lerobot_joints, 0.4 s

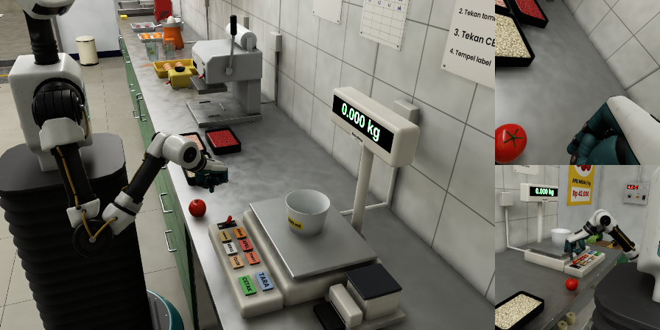R joints 2 29 139 42 -91 -5, 392 -223 127, 8 2 -100, 82 57 8, 0, tips 21 44 81, 17 48 125, 6 44 75, -10 40 66, -23 39 60. Torso joints 390. Camera 154 -1272 819, 28 82 -49, 95 -32 0
{"j1.pos": 1.7, "j2.pos": 28.7, "j3.pos": 138.6, "j4.pos": 42.3, "j5.pos": -90.7, "j6.pos": -5.5, "grip.pos": 0, "thumb_x.pos": 21.3, "thumb_y.pos": 44.0, "thumb_z.pos": 80.5, "index_x.pos": 17.1, "index_y.pos": 48.0, "index_z.pos": 124.6, "middle_x.pos": 5.8, "middle_y.pos": 43.8, "middle_z.pos": 74.6, "ring_x.pos": -9.7, "ring_y.pos": 39.9, "ring_z.pos": 66.3, "little_x.pos": -22.5, "little_y.pos": 38.9, "little_z.pos": 59.6, "t1.pos": 389.5}

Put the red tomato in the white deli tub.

{"j1.pos": -0.7, "j2.pos": 22.9, "j3.pos": 140.4, "j4.pos": 46.5, "j5.pos": -95.2, "j6.pos": -15.8, "grip.pos": 0, "thumb_x.pos": 21.2, "thumb_y.pos": 43.7, "thumb_z.pos": 80.5, "index_x.pos": 16.5, "index_y.pos": 47.9, "index_z.pos": 124.6, "middle_x.pos": 5.8, "middle_y.pos": 43.8, "middle_z.pos": 74.5, "ring_x.pos": -9.5, "ring_y.pos": 40.6, "ring_z.pos": 66.8, "little_x.pos": -22.4, "little_y.pos": 38.9, "little_z.pos": 60.4, "t1.pos": 389.5}
